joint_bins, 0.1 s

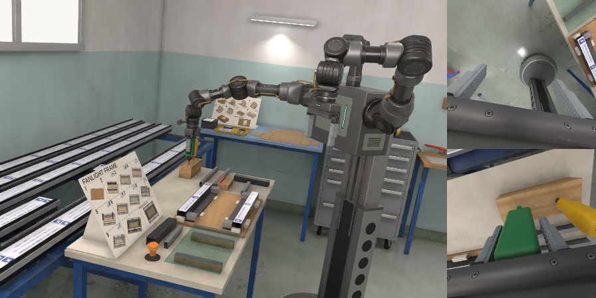R joints 91 54 -129 44 -62 27 -52, 512 -673 981, 0 0 -100, -65 -76 0, 58. L joints 145 39 -134 102 -78 38 141, 487 368 1310, 0 0 -100, 0 -100 0, 110. Torso joints 875. Base. Camera 1378 1455 1593, -43 -86 -25, -90 42 11

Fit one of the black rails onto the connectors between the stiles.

136 130 127 132 121 126 126 134 128 128 128 128 128 128 128 255 128 128 128 128
